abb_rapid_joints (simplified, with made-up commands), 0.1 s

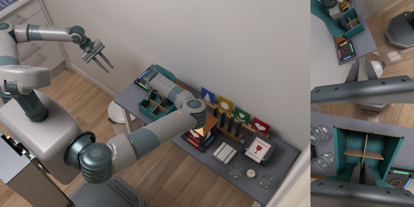R joints 78 18 -101 93 63 -74 82, 641 -32 45, 24 -1 -97, 0 100 -1, 14. L joints 82 68 -93 117 90 -55 121, 559 285 172, 21 -42 -88, -93 19 -31, 24. Torso joints 767. Base. Camera -80 -713 1405, 40 42 -81, 64 -76 -7
T_ROB_R: MoveAbsJ [77.6,18.1,-101.0,93.3,62.7,-74.2,81.7], v10, fine, tool0;
T_ROB_R: g_MoveTo 13.8;
T_ROB_L: MoveAbsJ [82.1,67.9,-93.2,116.8,90.4,-54.7,121.2], v10, fine, tool0;
T_ROB_L: g_MoveTo 23.7;
Set_torso [767.1];
Set_base [0.0,0.0,0.0];

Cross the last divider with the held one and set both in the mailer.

T_ROB_R: MoveAbsJ [77.6,18.0,-101.0,93.2,62.8,-74.2,81.7], v10, fine, tool0;
T_ROB_R: g_MoveTo 13.7;
Set_base [0.0,0.2,0.0];
